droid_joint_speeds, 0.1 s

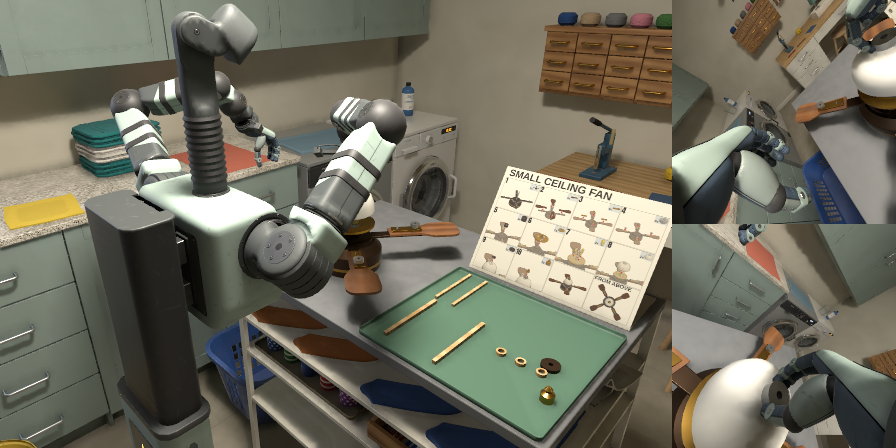R joints 131 1 66 83 42 -16 -40, 524 107 241, 3 -2 -100, 72 70 1, 24, tips 13 18 104, 20 54 105, 6 56 105, -8 36 47. L joints 170 62 44 123 79 -9 -28, 425 332 282, 0 0 -100, -99 -17 0, 48, tips 13 -9 104, 17 -70 106, 4 -70 105, -10 -71 103. Torso joints 726. Base. Camera -389 -785 712, 63 65 -42, 71 -70 -1

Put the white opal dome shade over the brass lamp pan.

[0.01, 0.01, 0.00, 0.02, 0.00, 0.01, 0.01, 0.88, 0.000, 0.000, 0.000, 0.000, 0.000, 0.000, 0.000, 0.000, 0.000, 0.000, 0.000, 0.000, 0.01, 0.00, 0.00, 0.01, 0.01, 0.00, 0.01, 0.40, 0.000, 0.000, 0.000, 0.000, 0.000, 0.000, 0.000, 0.000, 0.000, 0.000, 0.000, 0.000, 0.000, 0.000, 0.000, 0.00]
